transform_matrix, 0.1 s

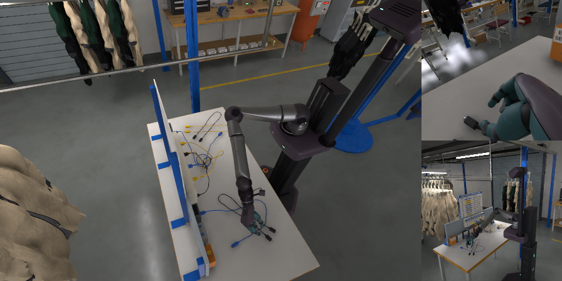R 447 400 63, -46 56 -69, 77 63 0, 13, tips 15 27 124, 15 67 125, 7 43 74, -10 40 66, -21 39 60. Base. Camera 792 602 1087, -23 -61 -76, -94 34 1
matrix: -0.439 0.773 -0.459 0.447 0.534 0.635 0.559 0.400 0.723 0.001 -0.691 0.063; gripper: 0.013; thumb: 0.015 0.027 0.124; index: 0.015 0.067 0.125; middle: 0.007 0.043 0.074; ring: -0.010 0.040 0.066; little: -0.021 0.039 0.060
base: 0.000 0.000 0.000

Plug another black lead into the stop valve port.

matrix: -0.360 0.853 -0.377 0.426 0.590 0.521 0.616 0.418 0.723 -0.001 -0.691 0.054; gripper: 0.016; thumb: 0.015 0.025 0.124; index: 0.015 0.069 0.125; middle: 0.006 0.043 0.073
